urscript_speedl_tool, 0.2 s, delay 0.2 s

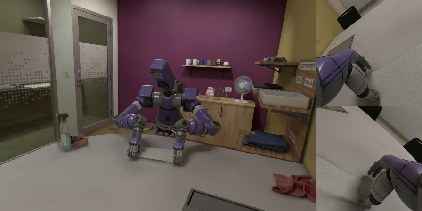R -122 591 1142, -2 100 -4, -29 -5 -96, 69, tips 15 3 124, 21 87 126, 4 87 126, -13 87 122. L 137 590 1099, -1 100 -5, 18 5 98, 64, tips 15 -7 125, 21 -86 125, 4 -86 125, -13 -87 121. Base. Camera 617, 1 22 97, 100 -4 0

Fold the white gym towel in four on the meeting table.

speedl(in_tool([0.000, 0.000, -0.014, 0.00, 0.00, 0.00]), a=5) # right
rq_move(81) # right
set_thumb([0.000, 0.007, -0.002]) # right
set_index([0.000, 0.000, 0.000]) # right
set_middle([0.000, 0.000, 0.000]) # right
set_ring([0.000, 0.000, 0.000]) # right
speedl(in_tool([0.000, 0.000, -0.015, 0.00, 0.00, 0.00]), a=5) # left
rq_move(83) # left
set_thumb([0.000, 0.000, 0.000]) # left
set_index([0.000, 0.000, 0.000]) # left
set_middle([0.000, 0.000, 0.000]) # left
set_ring([0.000, 0.000, 0.000]) # left
set_base([0.000, 0.000, 0.00])
